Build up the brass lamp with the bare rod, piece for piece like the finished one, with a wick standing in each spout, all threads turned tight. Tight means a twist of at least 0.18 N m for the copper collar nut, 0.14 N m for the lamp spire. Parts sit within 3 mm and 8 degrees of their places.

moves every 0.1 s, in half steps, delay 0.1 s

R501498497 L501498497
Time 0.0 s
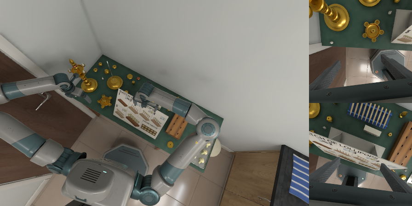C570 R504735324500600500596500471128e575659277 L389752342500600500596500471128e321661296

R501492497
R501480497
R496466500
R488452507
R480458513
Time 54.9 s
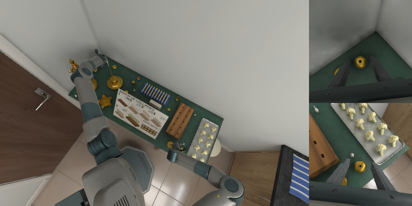C570 R582793257547587515531500405068e605683208 L394806455473587542584500555060e407698357

L501498497500500500460
L501496497500500500460
L501496497500500500460
L501496497500500500490
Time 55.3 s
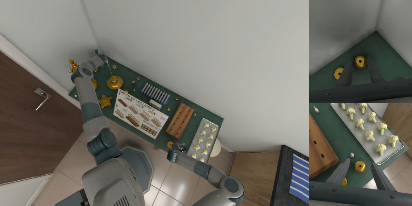C570 R582793257547587515531500405068e605683208 L394807455473587542584500555037e407698357

L501496497500500500490
L500496496500500500490
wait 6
L500494496
hold
hold
hold
L501488497
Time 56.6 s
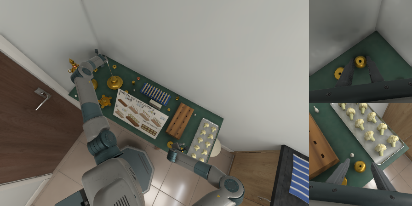C570 R582793257547587515531500405068e605683208 L394806454473587541584500555037e407698357

L501476497
L501452497
L500428496
L501396494502500499500
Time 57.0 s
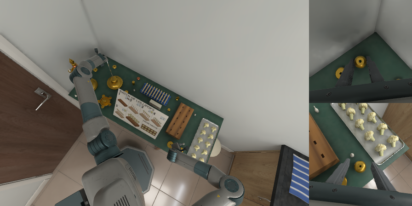C570 R582793257547587515531500405068e605683208 L394803455473587541584500555037e406696357

L502374492
L504354491
L504346491
L505340490
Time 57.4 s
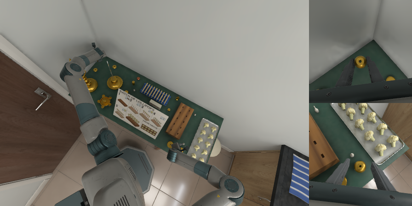C570 R582792257547587515531500405068e605683208 L394784454473587542584500555037e400684354

L505340490
L508338486
L511340484500498500500e467448469
L515342474500490500500
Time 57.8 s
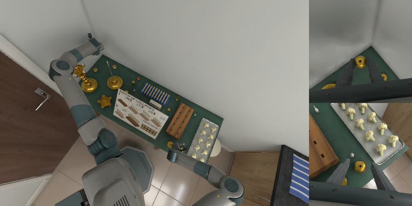C570 R582793257547587515531500405068e605683208 L395760453473587542584500555037e393671348

L523346465500480500500
L536358447500470500500
L552376428500466500500
L568402409500462500500
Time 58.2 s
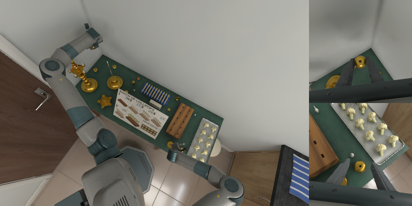C570 R582792257547587515531500405068e605683208 L399737447469587539578500563037e389663343

L579426392500460500500
L588444383500458500500
L592452378500458500500
L593456377498458501500
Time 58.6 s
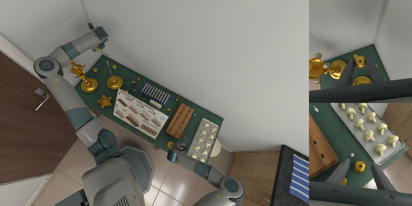C570 R582793257547587515531500405068e605683208 L412725432461586532563499578037e388657341

L593456380498460501500
L585450387497464499500e533478515
L575450400499468498500e541450510
L554468424499476498500e541442505
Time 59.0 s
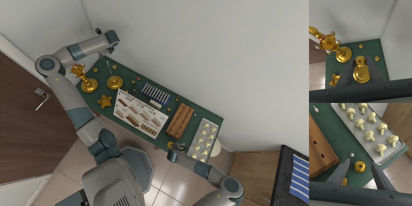C570 R582793258547587515531500405068e605683208 L426718414455586523546499589037e390655342

L535492450499484498500e531458504
L518506472
hold
hold
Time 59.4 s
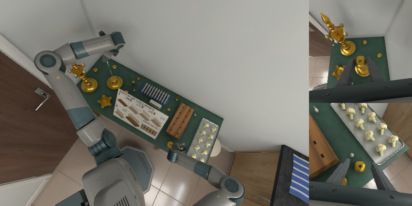C570 R582793257547587515531500405068e605683208 L432716406454587519538500593037e395647342

L500500496
hold
hold
hold
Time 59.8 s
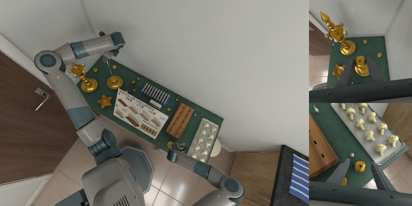C570 R582792257547587515531500405068e605683208 L432717406454587519537500593037e395647342

hold
L499498498
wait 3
L500506496
L500516496
L498530497
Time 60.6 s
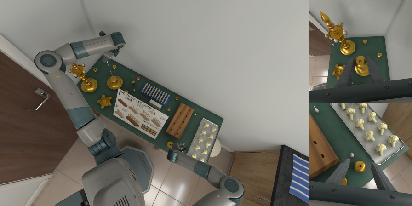C570 R582793257547587515531500405068e605683208 L432717407454587519537500593037e395647342

L499540498
L499548498
L501560497
L500582496
